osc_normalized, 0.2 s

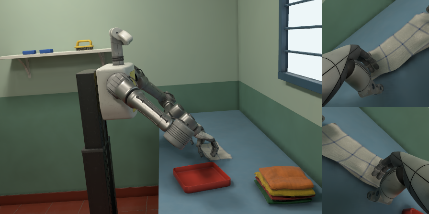R 505 -83 829, 0 1 -100, 99 17 0, 42, tips 14 22 134, 25 80 135, 6 80 135, -11 81 132. L 473 129 828, 0 1 -100, -99 -14 0, 41, tips 14 -22 134, 25 -80 136, 6 -80 135, -11 -80 131. Base. Camera 312 -1725 1482, -2 98 -22, 100 1 -7

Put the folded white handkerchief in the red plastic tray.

[-0.051, -0.005, 0.010, 0.000, 0.000, 0.000, 0.15, 0.000, 0.000, 0.000, 0.000, 0.000, 0.000, 0.000, 0.000, 0.000, 0.000, 0.000, 0.000, -0.050, -0.008, 0.012, 0.000, 0.000, 0.000, 0.17, 0.000, 0.000, 0.000, 0.000, 0.000, 0.000, 0.000, 0.000, 0.000, 0.000, 0.000, 0.000, 0.000, 0.000, 0.000]
